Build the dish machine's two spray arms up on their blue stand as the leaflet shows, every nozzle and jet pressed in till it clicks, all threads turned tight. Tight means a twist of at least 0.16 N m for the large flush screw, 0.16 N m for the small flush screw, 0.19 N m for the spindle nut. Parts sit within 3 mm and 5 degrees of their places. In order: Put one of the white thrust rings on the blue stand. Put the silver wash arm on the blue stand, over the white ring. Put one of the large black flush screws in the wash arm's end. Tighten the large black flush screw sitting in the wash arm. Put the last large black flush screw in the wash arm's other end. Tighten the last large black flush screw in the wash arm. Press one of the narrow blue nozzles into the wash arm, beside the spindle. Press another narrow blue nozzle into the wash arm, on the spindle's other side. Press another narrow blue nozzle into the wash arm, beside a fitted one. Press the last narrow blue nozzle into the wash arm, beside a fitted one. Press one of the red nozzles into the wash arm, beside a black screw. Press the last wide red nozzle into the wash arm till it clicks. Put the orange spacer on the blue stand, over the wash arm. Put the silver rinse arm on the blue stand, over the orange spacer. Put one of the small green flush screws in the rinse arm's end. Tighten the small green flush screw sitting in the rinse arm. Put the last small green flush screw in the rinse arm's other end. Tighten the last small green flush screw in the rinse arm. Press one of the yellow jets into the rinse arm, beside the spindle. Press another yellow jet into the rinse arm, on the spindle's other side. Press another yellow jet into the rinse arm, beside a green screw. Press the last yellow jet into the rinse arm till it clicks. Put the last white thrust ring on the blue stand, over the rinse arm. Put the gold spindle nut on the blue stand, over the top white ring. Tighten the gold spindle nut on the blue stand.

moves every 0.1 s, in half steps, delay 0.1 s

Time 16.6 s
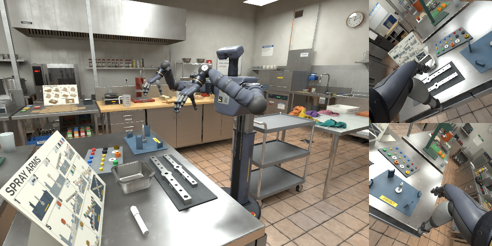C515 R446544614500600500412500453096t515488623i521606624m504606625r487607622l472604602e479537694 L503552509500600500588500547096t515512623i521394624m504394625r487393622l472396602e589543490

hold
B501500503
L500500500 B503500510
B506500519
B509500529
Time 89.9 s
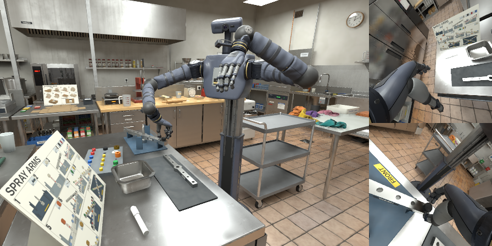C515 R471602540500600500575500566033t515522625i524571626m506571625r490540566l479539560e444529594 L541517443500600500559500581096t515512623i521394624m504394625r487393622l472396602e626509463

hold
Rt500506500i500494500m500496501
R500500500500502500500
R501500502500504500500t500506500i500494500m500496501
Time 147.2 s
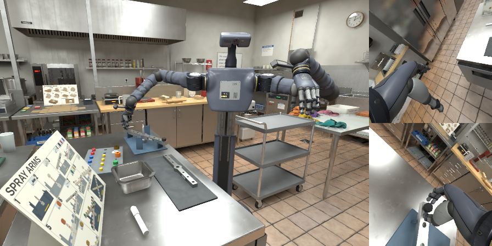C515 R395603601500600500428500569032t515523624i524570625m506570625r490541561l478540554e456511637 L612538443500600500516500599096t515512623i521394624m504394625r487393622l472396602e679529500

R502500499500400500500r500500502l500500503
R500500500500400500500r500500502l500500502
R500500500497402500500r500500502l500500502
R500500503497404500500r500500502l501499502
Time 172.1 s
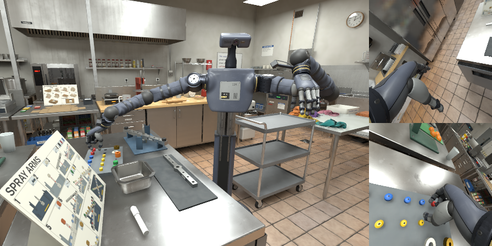C515 R380606507500600500401500511017t515525624i515569625m506544574r490540566l479539560e439547577 L612538443500600500516500599096t515512623i521394624m504394625r487393622l472396602e679529500

hold
R485510496
R473522492
R471532493
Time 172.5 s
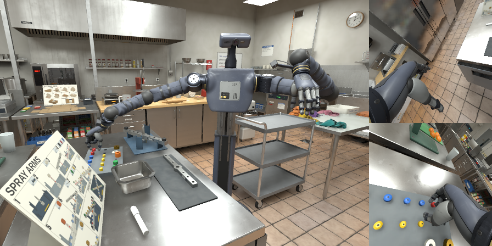C515 R377608506500600500401500511017t515525624i515569625m506544574r490540566l479539560e440549574 L612538443500600500516500599096t515512623i521394624m504394625r487393622l472396602e679529500

R474536494
R485534496
R496528498
R500516500
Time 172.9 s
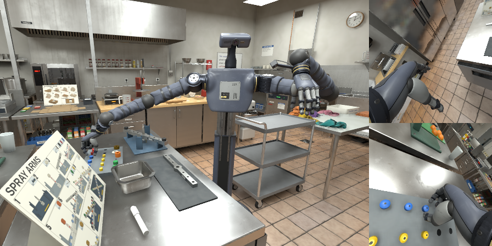C515 R373615505501600500401501511017t515525624i515569625m506544574r490540566l479539560e443553568 L612538443500600500516500599096t515512623i521394624m504394625r487393622l472396602e679529500

hold
hold
hold
R503498500t500504500i500497500
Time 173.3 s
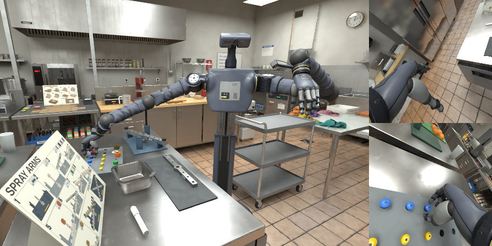C515 R373616505500600500401500511017t515525624i515569625m506544574r490540566l479539560e443553568 L612538443500600500516500599096t515512623i521394624m504394625r487393622l472396602e679529500

hold
R503498500t500504500i500497500
Rt500504500i500497500
Ri500497500
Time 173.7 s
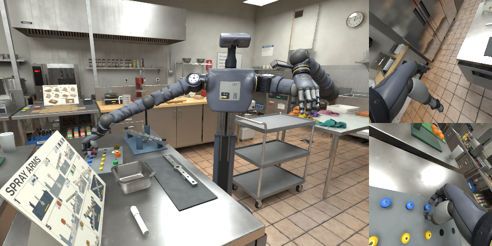C515 R374616505500600500401500511010t515530624i515566625m506544574r490540566l479539560e443553569 L612538443500600500516500599096t515512623i521394624m504394625r487393622l472396602e679529500

Rt500503500i500497500
Rt500503500i500496500
Rt500503500
Rt500499500i500498500
Rt500504499i500495499r500500499l500500499
Rt500511497i501490497m500500497r500500497l500500497
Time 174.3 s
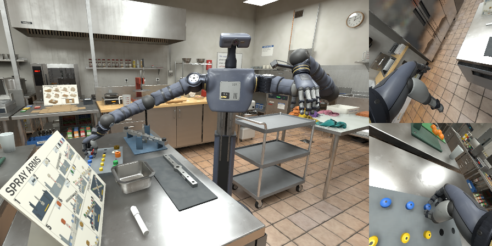C515 R374616505500600500401500511008t515531624i515564626m506544574r490540566l479539560e443553569 L612538443500600500516500599096t515512623i521394624m504394625r487393622l472396602e679529500

Rt501516495i502486495l501500497
Rm500500497r500500497
Rt502516495i502486495m500500497r500500497l501501497
Rm500500497
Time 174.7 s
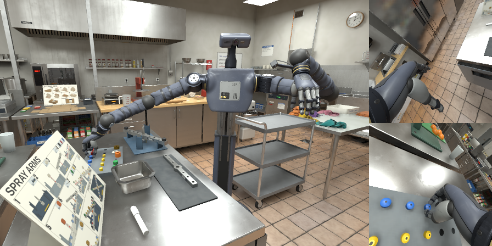C515 R374616505500600500401500511005t515533624i515562625m506544570r490540562l479540556e443553569 L612538443500600500516500599096t515512623i521394624m504394625r487393622l472396602e679529500

Rm500500497r500500497
Rt502515495m500500497r500501497l500500498
hold
Rm500500497r500501497l500500498
R501496502
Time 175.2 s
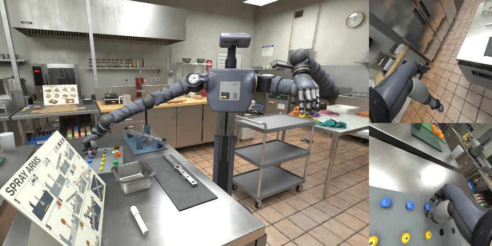C515 R374616505500600500401500511005t515533624i515562625m506544566r490541558l479540553e443553569 L612538443500600500516500599096t515512623i521394624m504394625r487393622l472396602e679529500

R502474503m500500497r500501498l500501498
R507450507500498500500
R526440523500488500500
R550438541500476500500m500501499r500501499l500501499e471414598
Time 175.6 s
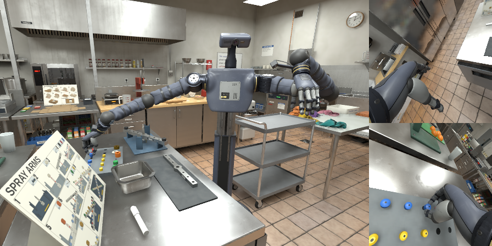C515 R375609506500600500400500509005t515533624i515562625m506544564r490542557l478541551e440548576 L612538443500600500516500599096t515512623i521394624m504394625r487393622l472396602e679529500

R565440555500470500500
R572442557500470500500
R577446554500468497500
R578450553500468497500e527324535
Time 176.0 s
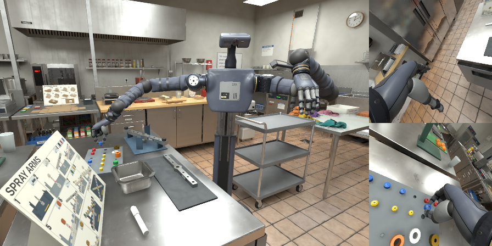C515 R388596518498600500401498487005t515533624i515562625m506545563r490542556l478542551e437513594 L612538444500600500516500599096t515512623i521394624m504394625r487393622l472396602e679529500

R580460559500468497500e540356533
R580472566499466496500
R580482569500464497500
R583490569500464497500
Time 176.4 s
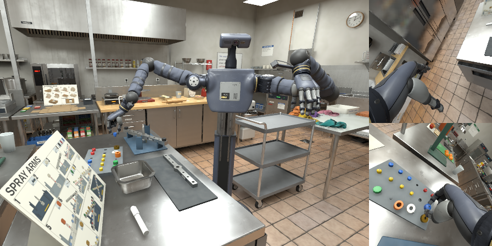C515 R405589531499600500407499463005t515533624i515562625m506545563r490542556l478542551e446487602 L612538443500600500516500599096t515512623i521394624m504394625r487393622l472396602e679529500

R584496568500464497500
R583500566500464497500
R582502565500464497500
R582506565500464497500
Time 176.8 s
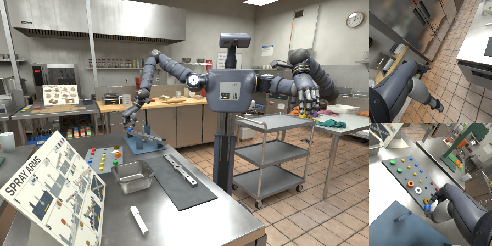C515 R423588546499600500421499439005t515533624i515562625m506545563r490542556l478542551e455480616 L612538443500600500516500599096t515512623i521394624m504394625r487393622l472396602e679529500

R579518564502466499500
R574528561500468500500
R563532549499472498500
R548530537500478497500
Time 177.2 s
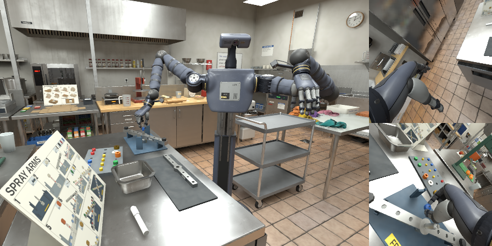C515 R439592560499600500438499421005t515533624i515562625m506545563r490542556l478542551e464484632 L612538443500600500516500599096t515512623i521394624m504394625r487393622l472396602e679529500

R527518521502488499500
hold
R500500500
hold
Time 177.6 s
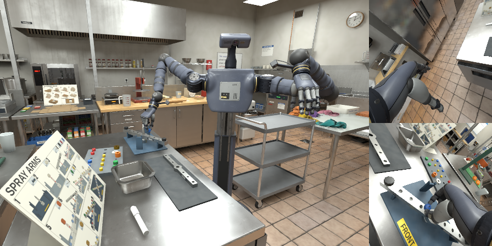C515 R444595564500600500445500417005t515533624i515562625m506545563r490542556l478542551e465485635 L612538443500600500516500599096t515512623i521394624m504394625r487393622l472396602e679529500

hold
R499504498
R499506496
R500508493
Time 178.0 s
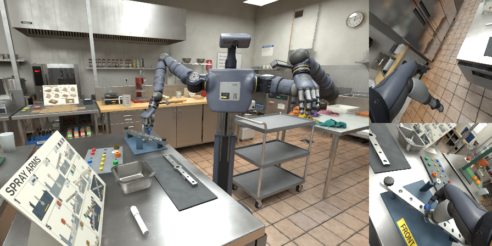C515 R444596564500600500445500417005t515533624i515562625m506545563r490542556l478542551e464486634 L612538443500600500516500599096t515512623i521394624m504394625r487393622l472396602e679529500

R500508493
R501508494
R501508494
R502508496
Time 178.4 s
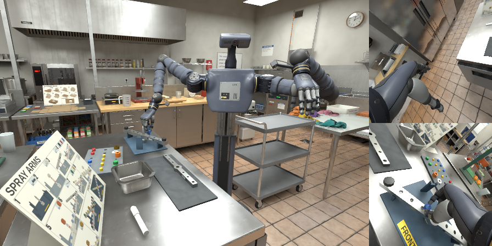C515 R444598562500600500445500417005t515533624i515562625m506545563r490542556l478542551e462488634 L612538443500600500516500599096t515512623i521394624m504394625r487393622l472396602e679529500

R500508497
R500508497
R502510499
R500510500
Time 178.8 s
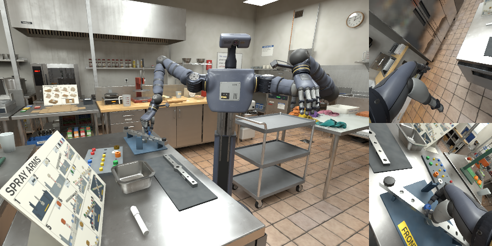C515 R444600562500600500445500417005t515533624i515562625m506545563r490542556l478542551e461491634 L612538443500600500516500599096t515512623i521394624m504394625r487393622l472396602e679529500

R500508500
R500510500
R500510500
hold
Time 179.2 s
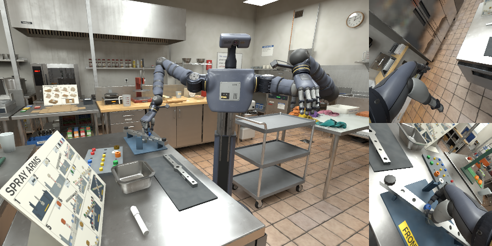C515 R445602562500600500445500417005t515533624i515562625m506545563r490542556l478542551e460492634 L612538443500600500516500599096t515512623i521394624m504394625r487393622l472396602e679529500

hold
Rt502518494i503483494r499501500
R498506501t503525491i504477491
R498508501t503525490i504476490
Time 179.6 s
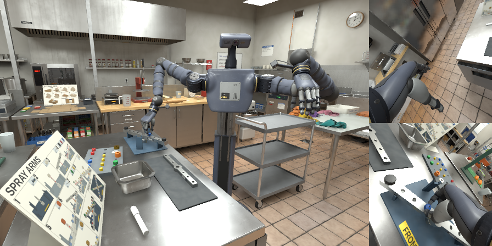C515 R445602562500600500445500417005t515533624i515562625m506545563r490543556l478542551e460493634 L612538443500600500516500599096t515512623i521394624m504394625r487393622l472396602e679529500

R500510500t503525490
R500514500
R497518500
R497520500
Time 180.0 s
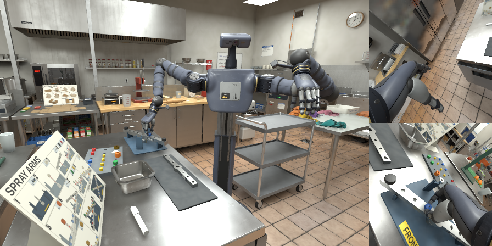C515 R445603562499600500445500417004t515534624i515562625m506545563r489543556l478542551e459494634 L613538443500600500516500599096t515512623i521394624m504394625r487393622l472396602e679529500

R497520500
R498520501
R498524501
R497528500
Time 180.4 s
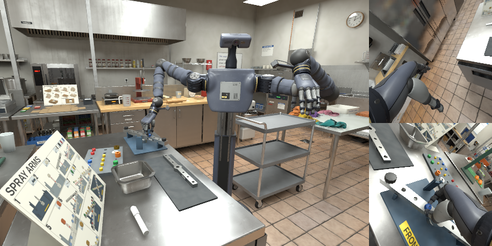C515 R445604562499600500445499417004t515534624i516562625m506545563r489543556l478542551e459496635 L613538444500600500516500599096t515512623i521394624m504394625r487393622l472396602e679529500

R496502498
hold
R497506500
hold
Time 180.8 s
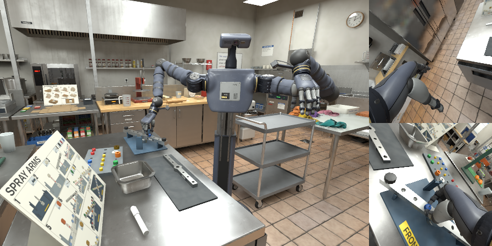C515 R444604562500600500445500417005t515533624i516561624m506545563r489543556l478542551e459495634 L612538443500600500516500599096t515512623i521394624m504394625r487393622l472396602e679529500

hold
hold
R497502500
hold
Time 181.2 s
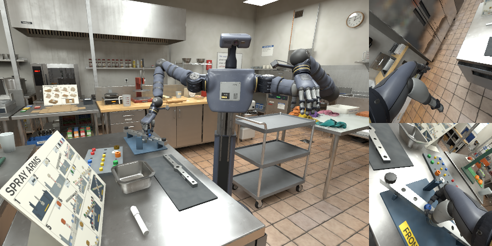C515 R444604562499600500445500417005t515533624i516561624m506545563r489543556l478542551e459495634 L613538443500600500516500599096t515512623i521394624m504394625r487393622l472396602e679529500

hold
hold
R500500500
hold
hold
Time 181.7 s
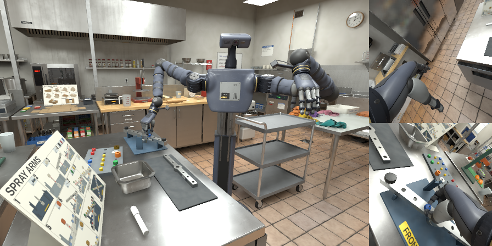C515 R444604562500600500445500417005t515533624i516561624m506545563r489543556l478542551e459494634 L612538443500600500516500599096t515512623i521394624m504394625r487393622l472396602e679529500

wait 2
R500504500t501515495i502486495
R501506502500502500500t500501500i500499500
Rt500499500i500501500
R498504501502504499500t500497500i500502500
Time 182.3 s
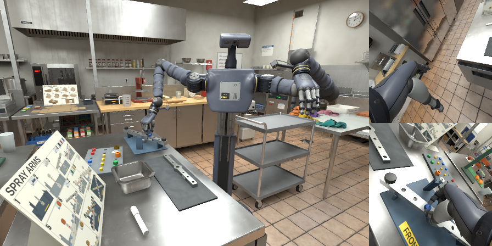C515 R445604562499600500444500417007t515532624i515563625m506545563r489543556l478542551e459495634 L612538443500600500516500599096t515512623i521394624m504394625r487393622l472396602e679529500

R498504501t500496500i500503500
R500498500500504500500t500493500i500505500m500500502r500499502l500499501
R499476498i500506500m500498504r500498504l500498504
R494452495500502500500i499503500m500498508r501497505l501498506
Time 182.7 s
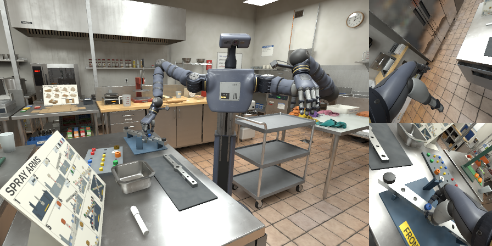C515 R444602562500600500442500419016t515526624i516568625m506544565r490542558l478541552e460493634 L612538443500600500516500599096t515512623i521394624m504394625r487393622l472396602e679529500

R474444474500508500500m500499508r500499506l501500504
R453448450500516500500m500500506r500500504l501500502
R436462437500522500500m500500502r500500504l500500502
R429474430500524500500m500500502r500500502
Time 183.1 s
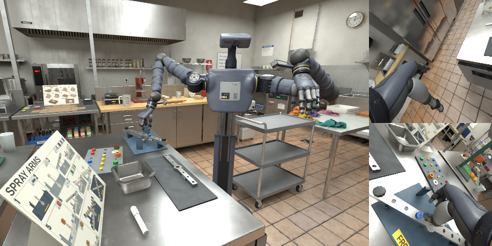C515 R437592554500600501435500424017t515524624i515570625m506543572r490541563l478540556e458483624 L613538443500600500516500599096t515512623i521394624m504394625r487393622l472396602e679529500

R427486427500524500500m500501502r500500502
R427496427498522501500r500500502l500500502
R428498428498522501500
R427498427500524500500l501500501e459532441
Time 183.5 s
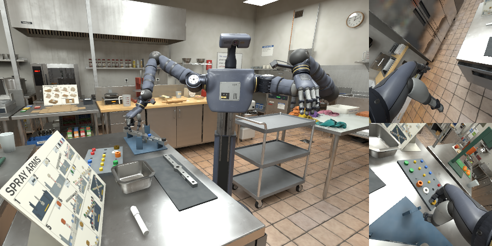C515 R422590538500600501423501436017t515524624i515569625m506544574r490540566l478540558e448486609 L612538443500600500516500599096t515512623i521394624m504394625r487393622l472396602e679529500

R427500427500524500500e461544447
R427502427500522503500l501499501e460566457
R427510427500522503500e460586464
R428520428498522501500
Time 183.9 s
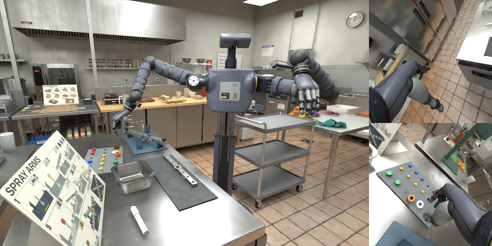C515 R406590521500600501413501451017t515524624i515569625m506544574r490540566l479539559e440500598 L612538443500600500516500599096t515512623i521394624m504394625r487393622l472396602e679529500

R430532432498522501500
R431542436500522503500
R433548439500522503500
R439550440500520503500
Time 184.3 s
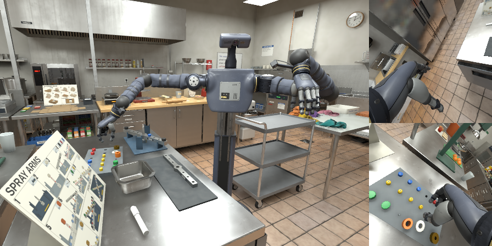C515 R392598506502600500406502466017t515524624i515569625m506544574r490540566l479539560e436534588 L612538443500600500516500599096t515512623i521394624m504394625r487393622l472396602e679529500

R451544447500516503500
R462532456501512504500
R479516473
hold
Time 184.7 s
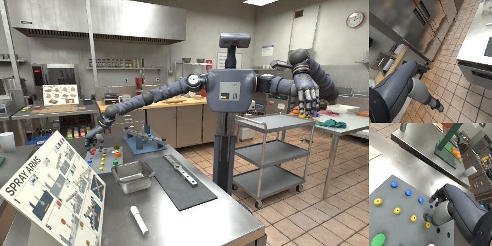C515 R382607495502600500403502477017t515524624i515569625m506544574r490540566l479539560e441550574 L612538443500600500516500599096t515512623i521394624m504394625r487393622l472396602e679529500

hold
hold
hold
hold
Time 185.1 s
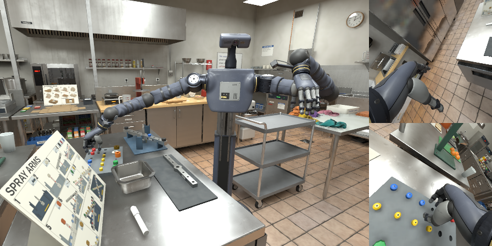C515 R382607495501600500403501477017t515524624i515569625m506544574r490540566l479539560e441550574 L612538443500600500516500599096t515512623i521394624m504394625r487393622l472396602e679529500

R500498497
hold
hold
hold
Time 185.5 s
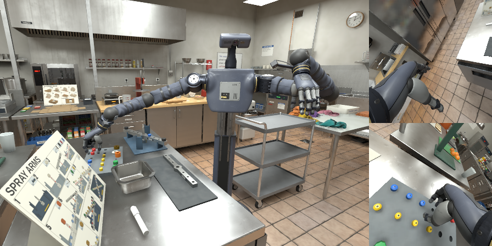C515 R382606495500600500403500477017t515524624i515569625m506544574r490540566l479539560e441550574 L612538443500600500516500599096t515512623i521394624m504394625r487393622l472396602e679529500

R489510491
R477522484
R477530484
R483534490
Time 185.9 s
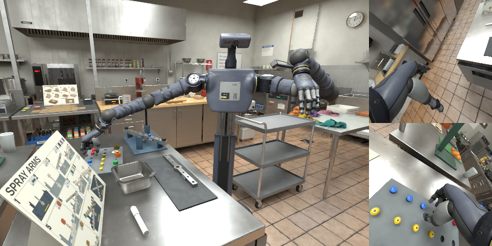C515 R379611492501600500403501477017t515524624i515569625m506544574r490540566l479539560e443553568 L612538443500600500516500599096t515512623i521394624m504394625r487393622l472396602e679529500

R492532496
R497526500
R500514500
R502504499
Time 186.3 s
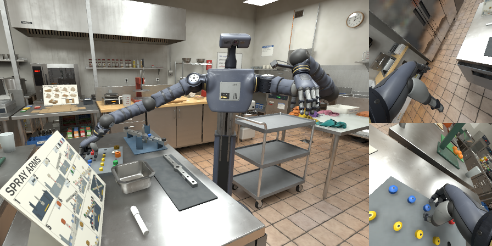C515 R377616492501600500403501477017t515524624i515569625m506544574r490540566l479539560e445555565 L612538443500600500516500599096t515512623i521394624m504394625r487393622l472396602e679529500

hold
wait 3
R501500502
hold
hold
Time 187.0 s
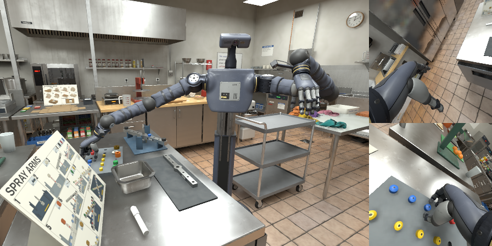C515 R378616492500600500403500477017t515524624i515569625m506544574r490540566l479539560e444555565 L612538443500600500516500599096t515512623i521394624m504394625r487393622l472396602e679529500

Rt500503500i500497500
Rt500504500
Rt500504500i500496500
Rt500504500i500496500
Rt500503500
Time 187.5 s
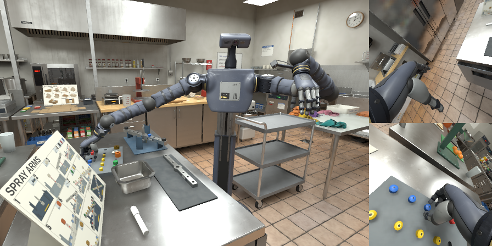C515 R378616492500600500403500477011t515528624i515566625m506544574r490540566l479539560e444555565 L612538443500600500516500599096t515512623i521394624m504394625r487393622l472396602e679529500

Rt500503500i500496500
Rt500503500i501496500
Rt500503500
Rt500502500i500498500
R498500501t501507498i501493498m500500498r500500498l500500498
